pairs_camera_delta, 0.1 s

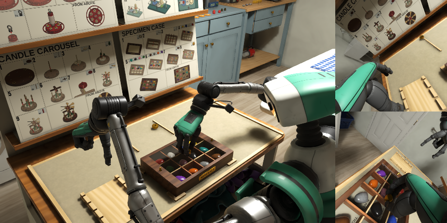R 71 135 1039, -5 88 47, -67 32 -67, 11, tips 14 33 124, 25 61 125, 5 58 126, -11 43 56, -22 42 51. L -198 117 839, -2 87 49, 71 36 -60, 83, tips 15 2 124, 23 -95 127, 7 -97 125, -10 -40 66, -21 -39 60. Base. Camera 709, 1 -86 -50

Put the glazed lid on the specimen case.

R: position x=+0 y=-1 z=+0 rotation rx=+0.0 ry=+0.0 rz=-0.1 grip=+2 thumb thumb_x=+0 thumb_y=+0 thumb_z=+0 index index_x=+0 index_y=+2 index_z=+0 middle middle_x=+0 middle_y=+1 middle_z=+0 ring ring_x=+0 ring_y=-1 ring_z=+0 little little_x=+1 little_y=+0 little_z=+0 | L: position x=+12 y=-11 z=+28 rotation rx=+0.0 ry=+0.7 rz=+0.4 grip=-17 thumb thumb_x=+0 thumb_y=-12 thumb_z=+0 index index_x=+0 index_y=+6 index_z=-1 middle middle_x=+0 middle_y=+12 middle_z=+0 ring ring_x=+0 ring_y=+0 ring_z=+0 little little_x=+0 little_y=+0 little_z=+0
